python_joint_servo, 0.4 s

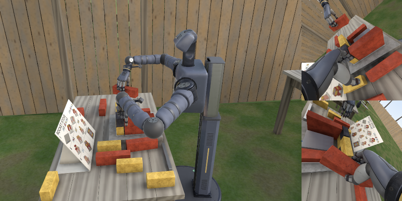R joints 75 72 -72 105 110 -65 -41, 485 -281 232, 0 0 -100, 36 93 0, 44, tips 16 17 124, 21 76 125, 4 76 126, -12 76 122, -27 88 110. L joints 73 62 -74 122 98 -60 -24, 417 147 208, 0 0 -100, -18 98 0, 72, tips 15 -3 125, 21 -90 126, 4 -90 126, -12 -90 122, -28 -92 108. Torso joints 647. Base. Camera 199 1432 951, 5 -90 -43, -100 -5 0
right.servo_j([1.308, 1.254, -1.253, 1.839, 1.912, -1.139, -0.708])
right.gripper.move(0.044)
right.move_thumb(0.016, 0.017, 0.124)
right.move_index(0.021, 0.076, 0.125)
right.move_middle(0.004, 0.076, 0.126)
right.move_ring(-0.012, 0.076, 0.122)
right.move_little(-0.027, 0.088, 0.110)
left.servo_j([1.267, 1.087, -1.296, 2.137, 1.706, -1.047, -0.422])
left.gripper.move(0.072)
left.move_thumb(0.015, -0.003, 0.125)
left.move_index(0.021, -0.090, 0.126)
left.move_middle(0.004, -0.090, 0.126)
left.move_ring(-0.012, -0.090, 0.122)
left.move_little(-0.028, -0.092, 0.108)
torso.move(0.647)
base.move(0.000, 0.000, 0.000)

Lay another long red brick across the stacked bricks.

right.servo_j([1.361, 1.219, -1.230, 1.984, 2.012, -1.266, -0.796])
right.gripper.move(0.030)
right.move_thumb(0.016, 0.048, 0.116)
right.move_index(0.021, 0.059, 0.122)
right.move_middle(0.004, 0.066, 0.123)
right.move_ring(-0.013, 0.072, 0.121)
right.move_little(-0.028, 0.089, 0.110)
left.servo_j([1.156, 1.192, -1.292, 1.915, 1.847, -1.038, -0.822])
left.gripper.move(0.073)
left.move_index(0.021, -0.090, 0.125)
left.move_middle(0.004, -0.091, 0.126)
left.move_little(-0.027, -0.092, 0.108)
torso.move(0.648)
